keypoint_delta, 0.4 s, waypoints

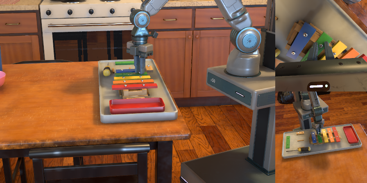R 5 549 1680, -1 100 0, 74 0 -67, 18. Camera 630, 0 36 93, 100 1 0

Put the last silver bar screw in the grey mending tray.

R499500500535500511468500487
